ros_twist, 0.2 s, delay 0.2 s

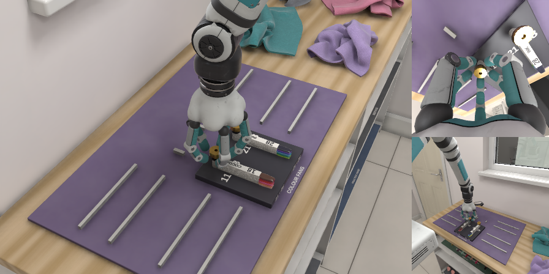R 556 48 61, 0 0 -100, -96 28 0, 36, tips 0 -26 147, 25 -8 146, 16 21 147, -15 21 147, -24 -8 146. Base. Camera 301 686 713, 30 -68 -67, -92 -40 1

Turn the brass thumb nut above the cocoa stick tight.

twist: {linear: {x: 0.000, y: 0.000, z: 0.000}, angular: {x: 0.00, y: 0.00, z: 0.00}}
gripper: {position: 0.034}
thumb: {thumb_x: 0.000, thumb_y: 0.010, thumb_z: -0.001}
index: {index_x: 0.000, index_y: 0.000, index_z: 0.000}
middle: {middle_x: -0.005, middle_y: -0.006, middle_z: 0.000}
ring: {ring_x: 0.008, ring_y: -0.008, ring_z: 0.004}
little: {little_x: 0.000, little_y: 0.000, little_z: 0.000}
cmd_vel: {linear: {x: 0.000, y: 0.000}, angular: {z: 0.00}}
